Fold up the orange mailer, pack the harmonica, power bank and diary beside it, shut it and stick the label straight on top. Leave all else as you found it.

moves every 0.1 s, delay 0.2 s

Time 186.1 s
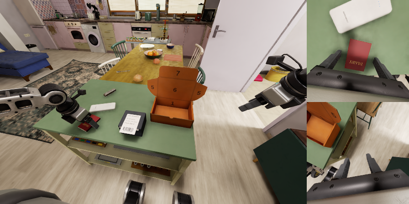C543 R592567316491592538588490546051e631514231 L423607324507599516591500458097e378531261

hold
hold
L500500499500500500494
hold
L500500500
L500500500500500500494
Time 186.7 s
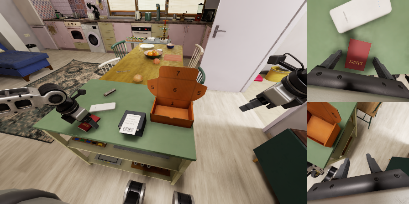C543 R592566316491592538588490546051e631514231 L423606324507599516591500458091e378531261

hold
L500500500500500500494
hold
L500500500500500500494
hold
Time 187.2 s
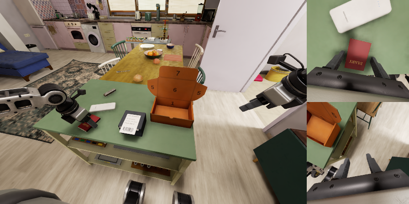C543 R592566316491592538588490546051e631514231 L423606324507599516591500458079e378531261

L500500500500500500494
hold
L500500500500500500494
hold
L500500500500500500494
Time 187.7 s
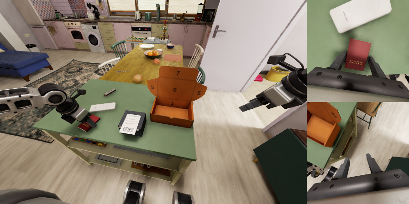C543 R592566316491592538588490546051e631514231 L423606324507599516591500458060e378531261

hold
L500500500500500500494
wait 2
Re500505500 L506493501e500506501
L515486503500499499500
L526479505500498495500
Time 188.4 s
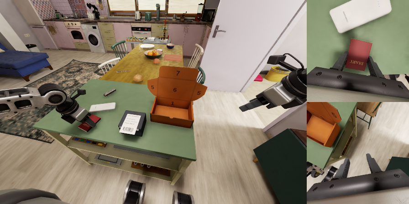C543 R592566316491592538588490546051e631514231 L424606324507599516591500459058e378531261

L534475507499496491500
L538477507499494488500
L541479507499493487500
L544480507499494489500
L546481508499495493500
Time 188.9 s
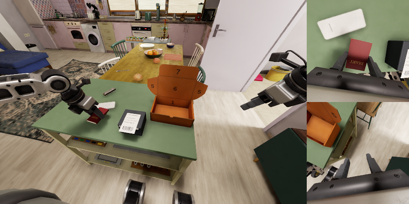C543 R592564316491592538588490546051e631513231 L442592328521596516593485466058e381527268

L547481508500496496500
L548481507500497498500
L548482507499498500500
L548484507499498501500
L548484506500498502500e536480535
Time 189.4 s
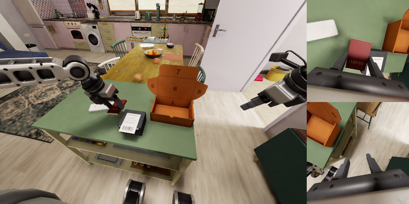C543 R592565316491592538588490546051e631513231 L467582332527595516594478473058e391520286

L548484505500498502500e541480533
L548485505500498503500e543482530
L548486505500499503500e546484527
L549487503500499504500e548484523
L549487502500499504500e551486519
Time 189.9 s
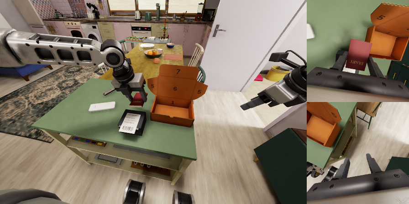C543 R592565316491592538588490546051e631513231 L493574334521596516596483477058e414511303

L549489500500499504500e553488515
L549491498501499504500
L546498494501499505500
L541508491500500506500
L529522494500500506500
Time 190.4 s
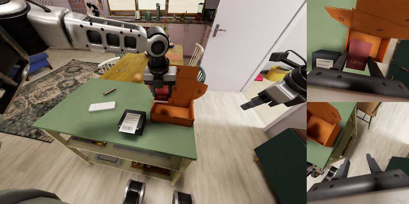C543 R592564316491592538588490546051e631513231 L516569334513598517597490478058e436505310

L517533499500500505500
L509532506500500503500e520513503
L506523510501500502500
L503511507
hold
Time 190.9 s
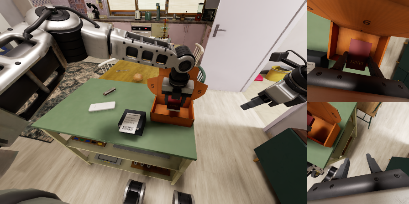C543 R592564316491592538588490546051e631513231 L528582334504599516598499479058e456510312

hold
hold
L500504503
L501510505
L501519506
L501525505
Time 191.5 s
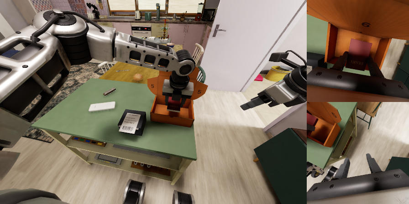C543 R592564316491592538588490546051e631513231 L529584335504598517598500479058e458512313

L501528503
L501529502
L500525501
L500520500
L500512500e503504500
